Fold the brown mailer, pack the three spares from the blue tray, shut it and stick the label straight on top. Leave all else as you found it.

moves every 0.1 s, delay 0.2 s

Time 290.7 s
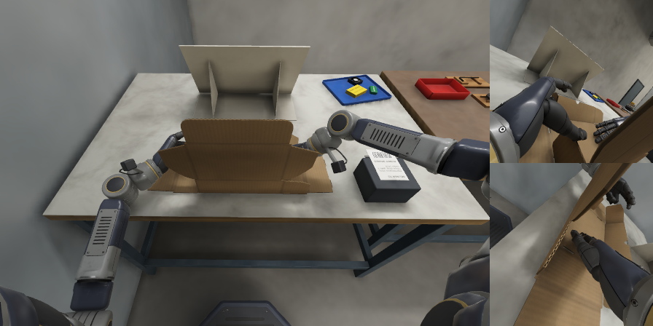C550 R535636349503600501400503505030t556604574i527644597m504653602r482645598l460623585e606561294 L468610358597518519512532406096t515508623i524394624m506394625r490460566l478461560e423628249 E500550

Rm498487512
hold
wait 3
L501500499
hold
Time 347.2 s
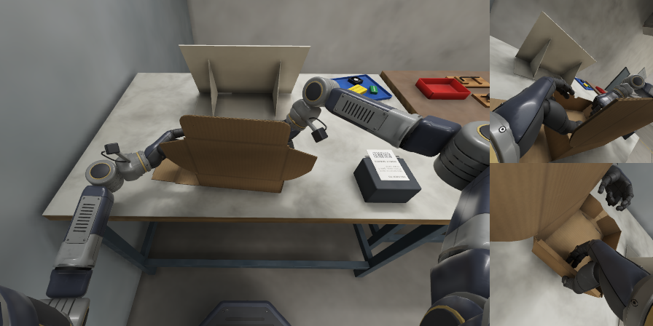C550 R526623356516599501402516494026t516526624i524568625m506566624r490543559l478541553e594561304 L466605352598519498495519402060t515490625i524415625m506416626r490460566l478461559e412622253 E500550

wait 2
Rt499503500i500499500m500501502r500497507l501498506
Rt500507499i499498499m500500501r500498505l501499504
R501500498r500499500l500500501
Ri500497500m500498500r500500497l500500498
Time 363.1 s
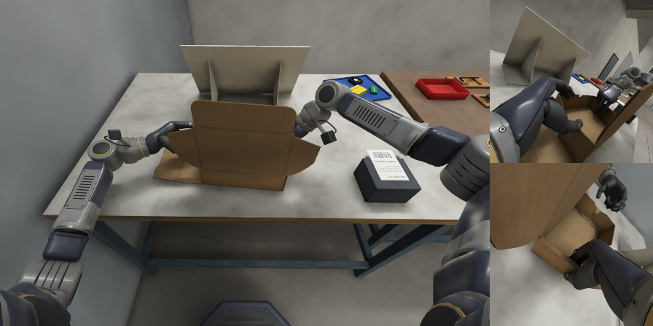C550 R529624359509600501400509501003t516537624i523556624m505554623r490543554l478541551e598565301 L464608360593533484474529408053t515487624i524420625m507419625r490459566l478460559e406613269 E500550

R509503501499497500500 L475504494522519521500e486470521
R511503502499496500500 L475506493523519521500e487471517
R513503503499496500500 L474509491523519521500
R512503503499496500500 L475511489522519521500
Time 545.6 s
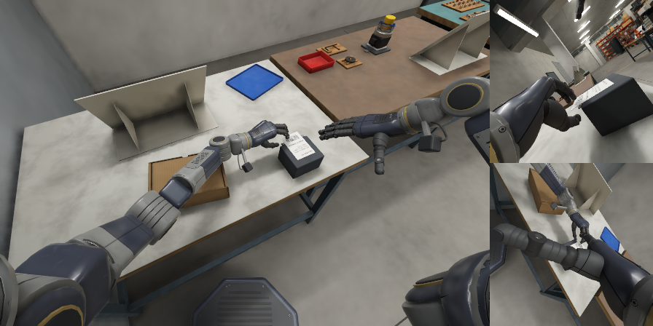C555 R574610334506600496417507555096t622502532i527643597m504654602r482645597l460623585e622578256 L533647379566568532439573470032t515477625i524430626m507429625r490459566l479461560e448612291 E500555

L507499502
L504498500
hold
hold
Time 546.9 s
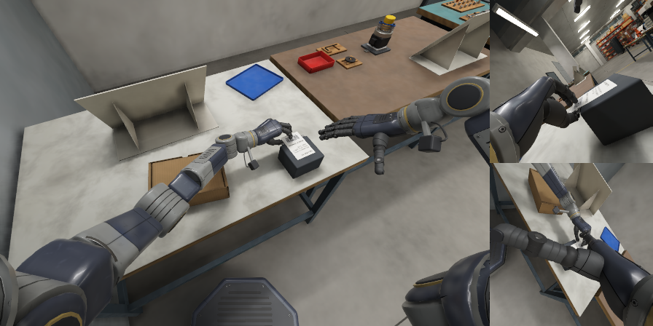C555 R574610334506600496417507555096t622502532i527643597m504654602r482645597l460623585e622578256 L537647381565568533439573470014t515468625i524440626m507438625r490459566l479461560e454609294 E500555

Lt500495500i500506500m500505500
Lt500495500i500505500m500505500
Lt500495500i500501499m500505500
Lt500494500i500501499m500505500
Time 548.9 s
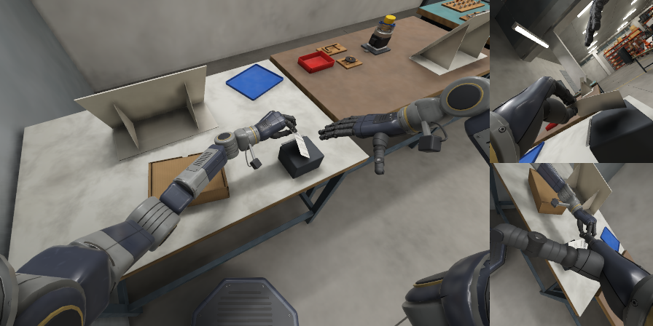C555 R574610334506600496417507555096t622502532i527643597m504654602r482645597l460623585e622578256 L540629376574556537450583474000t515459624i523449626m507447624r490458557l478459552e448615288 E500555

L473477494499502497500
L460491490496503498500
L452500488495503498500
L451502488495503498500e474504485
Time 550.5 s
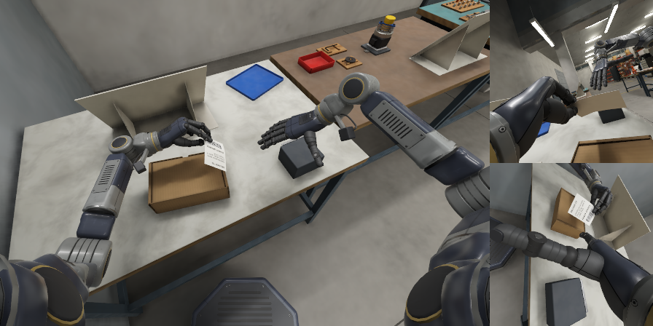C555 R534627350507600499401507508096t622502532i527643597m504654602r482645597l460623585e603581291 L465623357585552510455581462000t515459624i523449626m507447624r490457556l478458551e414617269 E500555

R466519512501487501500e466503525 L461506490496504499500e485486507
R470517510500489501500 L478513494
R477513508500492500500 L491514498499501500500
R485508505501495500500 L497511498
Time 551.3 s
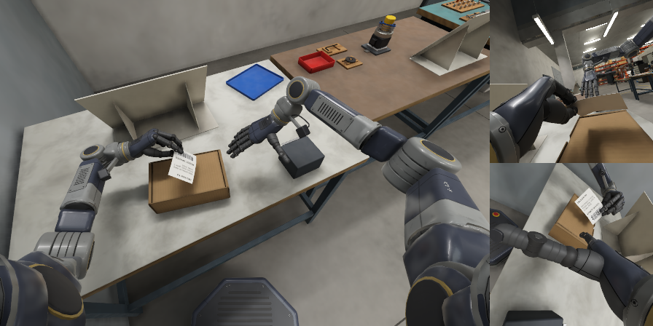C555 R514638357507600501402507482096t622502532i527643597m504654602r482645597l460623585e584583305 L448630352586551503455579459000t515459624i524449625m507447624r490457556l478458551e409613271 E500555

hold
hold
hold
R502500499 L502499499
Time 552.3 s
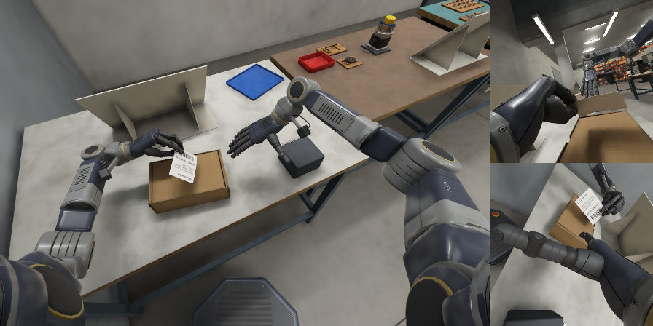C555 R514638357507600501402507483096t622502532i527643597m504654602r482645597l460623585e584583305 L448630353586551503454579459000t515459624i524449625m507447624r490457556l478458551e409613271 E500555

R468507476 L504509496505488504500
R463508472e491505502 L504510496506485504500
R464507475 L504509496505487503500
R468506481 L503509498503492502500
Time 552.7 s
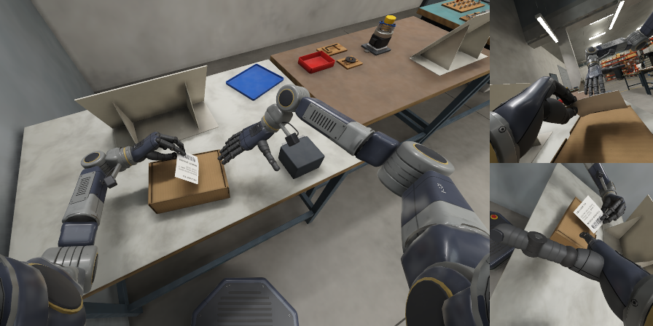C555 R503640349507600501402507483096t622502532i527643597m504654602r482645597l460623585e581585305 L449634352582554519457580457000t515459624i524449625m507447624r490457556l478458551e413619261 E500555

R472506486500500500500 L501509499502496501500t502489496m499506497
R474506490 L498508499
R476506491 L496507498
R486507494 L497504498
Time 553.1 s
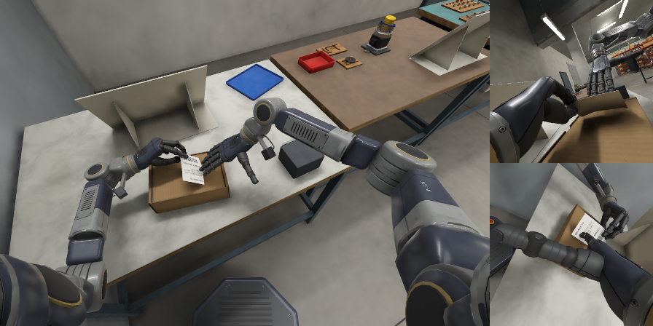C555 R491643344507600501402507483096t622502532i527643597m504654602r482645597l460623585e576587307 L449637353579555527459580456000t515459624i524449625m506447624r490457556l478458551e417622257 E500555

R497508496
R501509497
R502509498e500502499
R501509498e499501500
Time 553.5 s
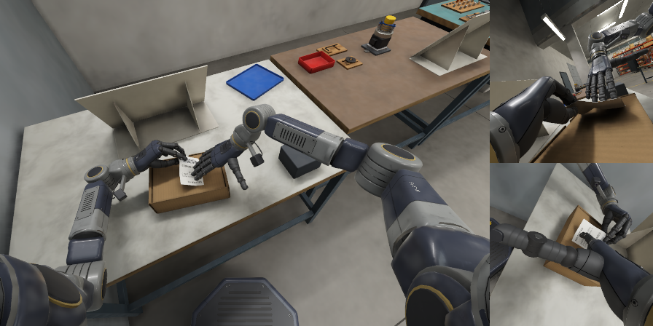C555 R486647341507600501402507483096t622502532i527643597m504654602r482645597l460623585e572588307 L448639352579555527459580457000t515459624i524449625m506447624r490457556l478458551e417622258 E500555

R501509499
R501510498m500501498r500498502
R501510497m500501498r500496504
R501509497r499495506
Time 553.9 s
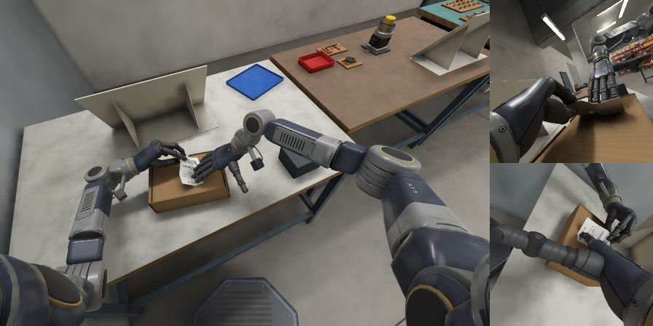C555 R486650341506600501402506483096t622502532i527643597m504655600r483647595l460623585e572590307 L448639352579555527459580457000t514459624i524450625m506447624r490457556l478458551e417622258 E500555

Rm501496505r498496505
Ri500499501m501496505r498496505 Lt504488496
Ri500498503m502496505r498495506
Rr497495506 Lt503491497i499504499m499505498
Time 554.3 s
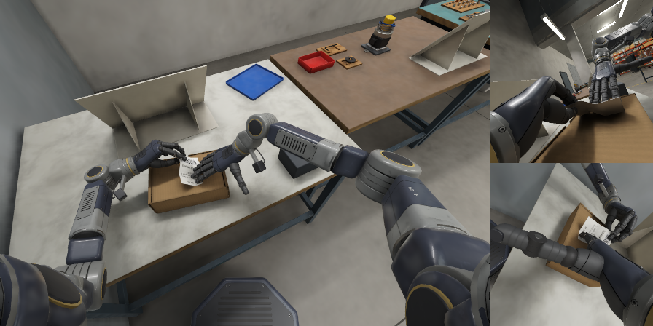C555 R486651341503600501402503483096t622502532i527643596m504657597r482649593l460623585e572592305 L448639352579555527459580457000t514459624i524450625m506447625r490457556l478458551e416622258 E500555

Rm503496505 Lt501497499i500501500m500502499
Ri500500501 Lt500501500i500499500m500499500
Ri500500499 Lt500502500i500498500m500498500
Ri500502497m504496504r498495506 Lt500503500i500496500m500496500
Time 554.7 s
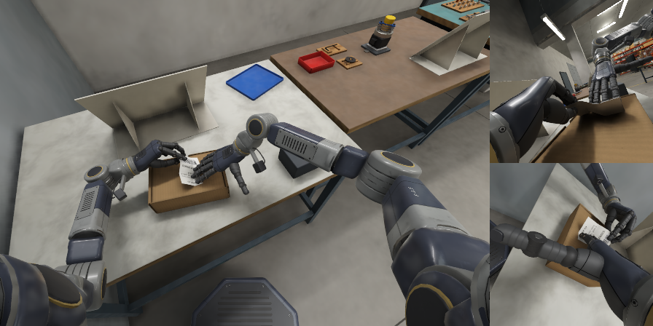C555 R485651341502600501401503483096t622502532i527643598m504656598r482648594l460623585e573592305 L448639352579555527459580457000t514460624i524450626m506446625r490457556l478458551e416622258 E500555

Rm504496505 Lt501504500i500495500m500496500
Rm505497504r499495506 Lt502510500i500489500m500493500r500502504l500502503
Ri500500501m504498503r500495506 Lt503511500r500501503l500501503
Ri500499501m504497504 Lt504511501r500502507l500501504
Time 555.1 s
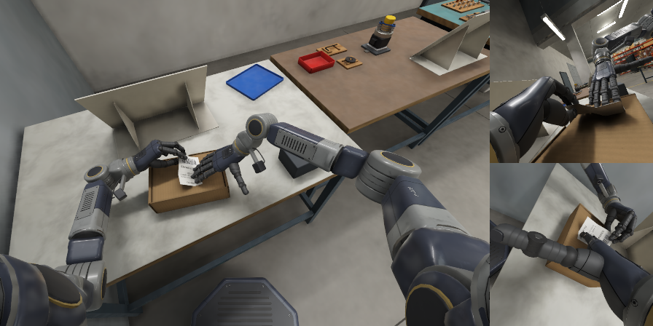C555 R485651341503600501401503483096t622502532i527644595m505656598r481648593l460623585e572592305 L448639352579555527459580457004t512463623i524446625m506442625r490457556l478458551e416622258 E500555

Rm503495506r500495506 Lt505508501r500501504
Ri500500499m502495506 Lt505505501r500500504l501502504
Ri500500501 Lt504502501r500500502
Rm501495506r498495506 L500499499t504499500i499500500r500500502l501501503
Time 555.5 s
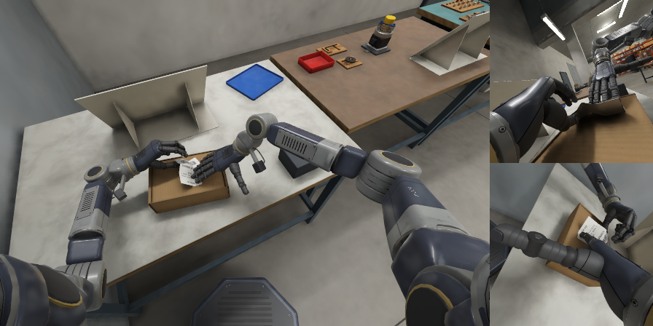C555 R485651341503600501401503483096t622502532i527644596m505657598r483648594l460623585e572592305 L448639352579555527459580457023t514475624i524437625m506437625r490459563l478460556e416622258 E500555

Ri500499501 L495499497t503498500r500500502
Ri500501498m500495506r498495506 L489498496t500495500r500500502l500500502e492496500
Rr500495505 L486497496t498495500r500501501
Rm499495506r502498503 L486498496r500501501
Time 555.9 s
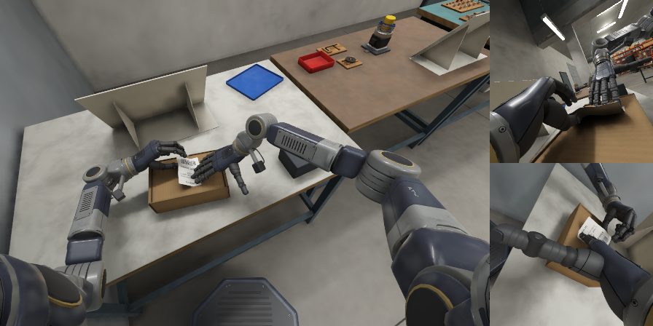C555 R485652341503600501401503483096t622502532i527644597m505656598r481644598l460623585e572592305 L446639352579555527459580457022t518474624i523437625m506437625r490459565l479461559e415621258 E500555

Ri501502498r503499501 L486498497t498497500
Rr505500499 L487498496t499499500
Ri502502498r505502497 L487498496
Ri501502498r504502497 L488498496
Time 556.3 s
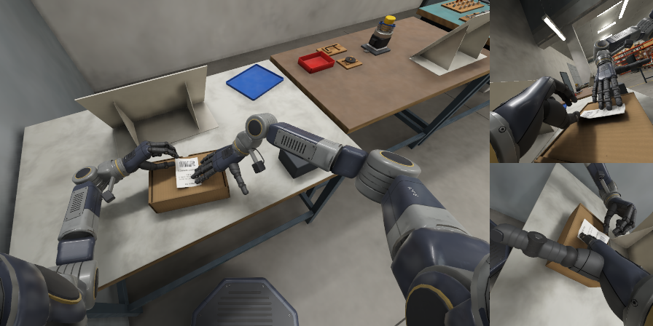C555 R485652341503600501401503483096t622502532i527645596m504657598r482644599l460623585e572592305 L440638350579555527459580457017t515470624i523437625m506437625r490460566l478461560e413620258 E500555

Ri500502498 L492498497
Rm499495506r501502497
Ri499500500m498495506r499502498
Ri500501499r497502498
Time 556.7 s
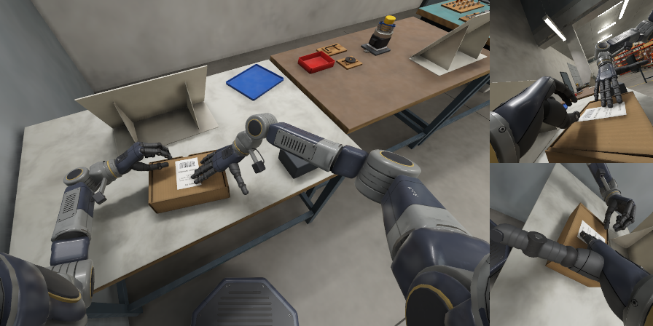C555 R485652341503600501401503483096t622502532i528647593m505657598r484644598l460623585e572592305 L436637349579555527459580457017t515470624i523437625m506437625r490460566l478461560e412619258 E500555

Ri499500500m498490511r496504494 L501499499500501501500t500496500i500504500m500503501
Rm499488513r495504494 L498498493500503507500t500495500i500505500m500504501
Ri500498502m500488513r498502496 L496497486500505514500t500495500i500505500m500504500
Ri500498502m501488513r501497503 L495496483500506516500t500495500i500505500m500506500
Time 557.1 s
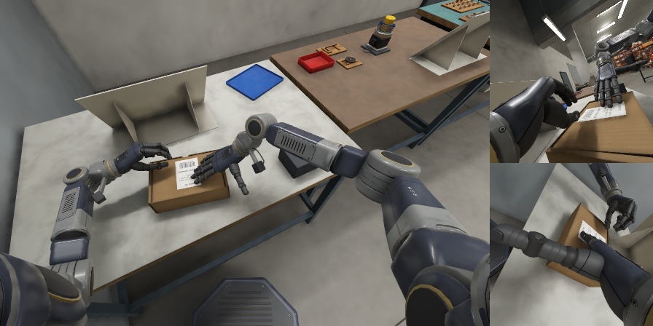C555 R485652341503600501402504483096t622502532i527646594m503657597r481647595l460623585e572592305 L436637349578556526457580457014t515468625i523439625m506439625r490460566l478461560e411619258 E500555

Ri500498502m502488512r503496505 L495496484500506516500t500495500i500505500m500506500
Rm503488512 L495498484500506516500t500495500i500505500m500505500e489494492
L495499484500506516500t500495500i500505500m500505500
Rm503490511r501499501 L495502483500506516500t500499499i500501499m500501499
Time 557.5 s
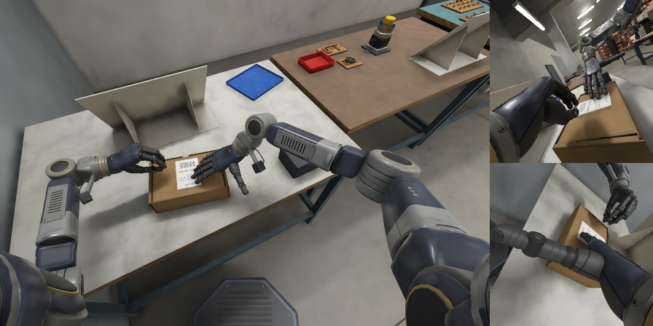C555 R485652341503600501402503483096t622502532i527644596m504655599r481646596l460623585e572592306 L433637342565574520436567462001t515462625i523445626m506446626r490460566l478461560e408618254 E500555

Rm503492509 L496505484500506516500t501490496i499506498m500506497r500500499l501500499
Rm502494508 L497507487500505514500t502478490i497511495m499511494r500500497l501500497
L498509489500504510500t504467483i496517492m498516491
Ri500499501m500492509 L499512493500503506500t503475488i497513494m499512494r500500497l501499497
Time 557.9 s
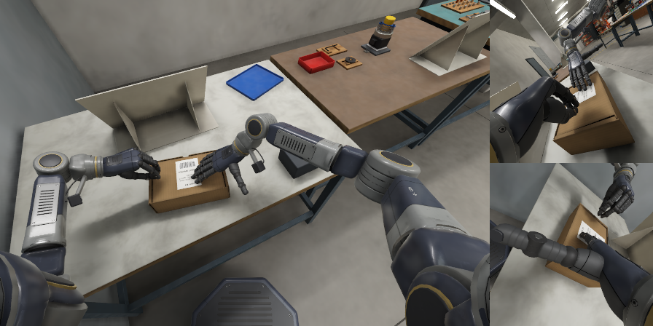C555 R485652341503600501401503483096t622502532i527644596m505656598r483644597l460623585e572592306 L430639335546587515419549468000t516458623i523449625m506449624r490460566l479461559e405617250 E500555

R501505497500500497500i500498502m500489512 L500514497t502485494i499509497m499506497r500500497l501499497
R499509494500504502500i500498503m499489512 L501515499t500494498i500504499m499502500r500500497
R498514491500508507500m499488513 L501514500t499502500i499500500m501498501r500500497l500500498
R497516488499509510500m498488513 L501510499t499498498i498504498m500501499r500500497l500500498
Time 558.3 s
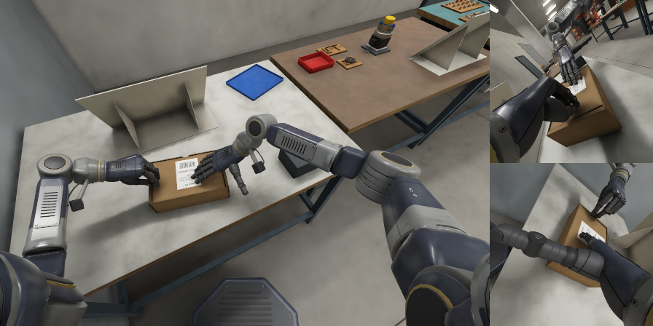C555 R485652341501600501401501485096t622502532i527643597m505656599r483645597l460623585e572592305 L429645333540591514414543471000t516454623i525449625m505452624r490460562l479460555e405617249 E500555

R495517488499509511500i500499500m497489511 Lt501485492i497512495m500508495r500499498l500499499
R494518489499510510500i501501498m499492509 Lt503474485i495518491m499515491l500499499
R495517488499511509500i501503495m500495505e507522475 Li494518492r499499499l500499499
R499513486499513504500i501503495m501498501 Li495517492r499499498l500499498e498500499
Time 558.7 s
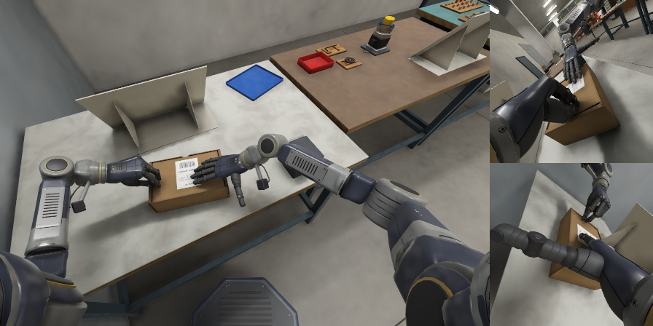C555 R482657337480598501402480499096t622502532i527642598m503652604r483645597l460623585e578603295 L428646333541590515415543471000t516452621i525449625m505451623r490459559l479460553e405617250 E500555

R500507484499514499500i500501499m503505494 Lt504474485i497519491
R491504485499510497500i499499502m504505494 Lr500499498
R480503489m506505494 Lm498515492r500499499
R473502491i499497504m505504494r500498504 Lr500498499
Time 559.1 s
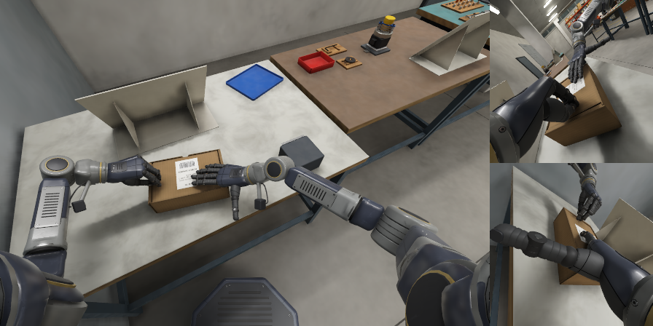C555 R480660331472596506406472519096t622502532i527645594m505657598r482645596l460623585e583611283 L429646333541590515415543471000t516450621i524448626m506451623r490458557l478458551e405617249 E500555

R472502493i500496506m499500501r500496506
R476502500i501495507m497498503 L500508499
R481502508i502493509m496496506r501494507
R487503517i502495505m498495505r501500500e484489520 Lt502482490i496514494m499511495r500499498l500499498
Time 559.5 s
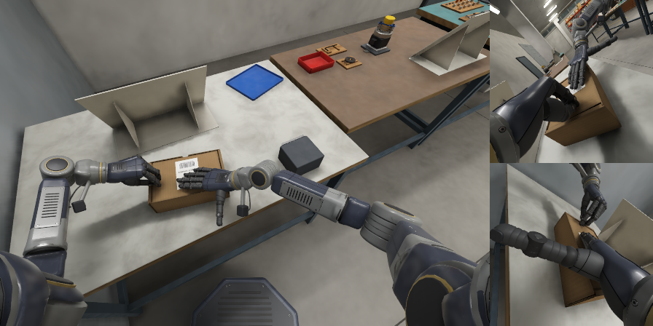C555 R470659329473596506406472520096t622502532i526645595m507659595r482646597l460623585e577612286 L429646333541590515415543471000t516450621i524448626m506451623r490457556l478458551e405617249 E500555

R492504524i501501499m499497503r500504494 Lt501490494i498510496m499507497
R500504525i498504495m500498502 Lt500498498i500506498m499503500r500499498
R508503521i495504494m499498503r499504494 Lt499506501i501502500m499499502l499499499
R518501515i493504494m497495507r499499501 Lt500493497i498508497m500504499r500501502l500501502
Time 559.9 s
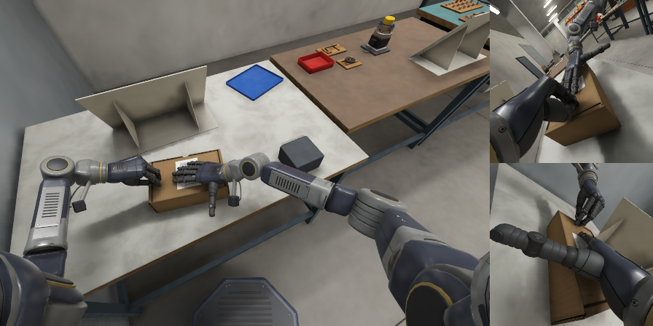C555 R466660338473596505406472519096t622502532i529646594m506656599r483647594l460623585e570608294 L429646333541590515415543471000t516451621i525448626m505451623r490456554l478457549e405617249 E500555

R525501510500501498500i495504494m496491510r500497504 Lt502480490i495514494m499510495r500501503
R528501507i501501498m496489512r500496505 Lt503474485i494517491m499514492
R527502506i503499502m497492509 Lr499500500
R518503504i503495506m498491509 Lt502475485m496514492
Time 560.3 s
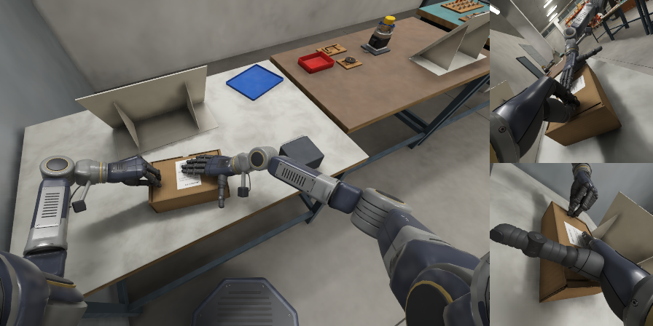C555 R473660342473596506406473519096t622502532i523649590m504655600r482646595l460623585e573608292 L429646333541590515415543471000t518451621i526448626m508451623r490457556l478458551e405617249 E500555

Ri501495506m500493508 Lt503475486i495519491r500500499
Ri501497504m503494507r500499501 Lt503475486
Rm505493507r500500501
R501501500i501498503m506496505 L500506500
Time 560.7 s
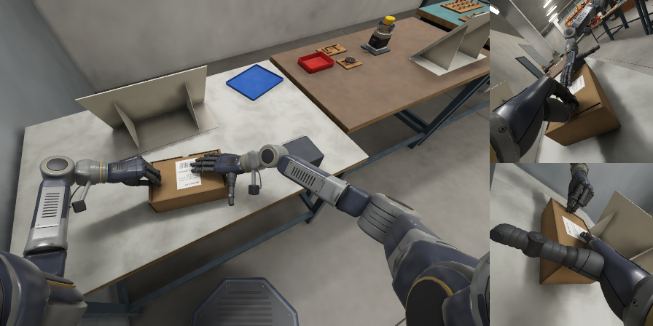C555 R479660344473596506406472519096t622502532i526644595m502655601r482645597l460623585e577609290 L429646333541590515415543471000t517450620i524447626m507451623r490457556l478458551e405617249 E500555

R501493499i501497503m506497503e504492506 L500498499t500490494i497507497m499503498r500501502l501500501
R502483499i500498502m505496504r500499500e507489508 L499487499t498519502i500488501m499484502r500501504l501502503
R508475501m502504494r500501498e510489506 L494476498t497534503i501476501m501470503r500503507l501502507
R516471503i499501498m497505494r500503496e514489503 L486471495t498534504i501476501m500474503r500502507l500501504
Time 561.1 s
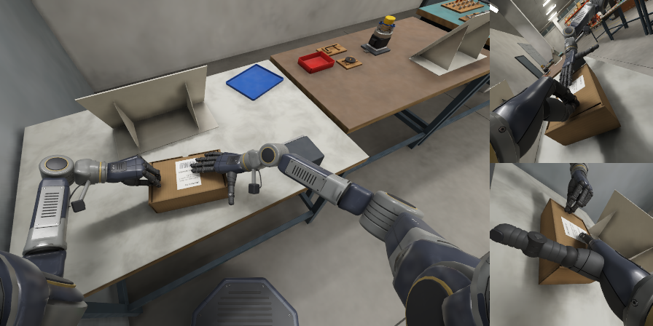C555 R479657343474596506406474520096t622502532i527642599m508652604r482645598l460623585e578608290 L429645333540591514414543471000t517450621i525447626m506451623r490458557l478458552e405617249 E500555

R524469504m496505494e517489501 L479469492t499526502i500482500m499481501r500501505l500500502
R528469505m496505495e518489499 L474468492t500512500i499491499r500500502l500500502
R530469507e518489498 L471469492t500505500r500500502
R528472507i500501500m499502497e516489499 L473472492
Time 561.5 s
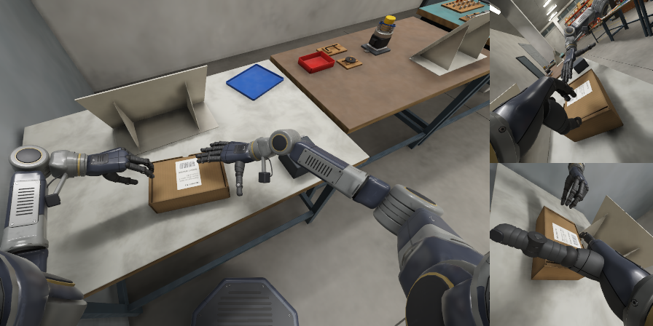C555 R487645345475597506405474520096t622502532i527643597m506653603r482646597l460623585e584603291 L421632330540591514414542471048t514485624i525422627m506421626r490460565l478460557e401613248 E500555

R517483503m499498502 L484483495m501500499l501500501
R506494500 Lt501499500i499501499m501501499
hold
hold
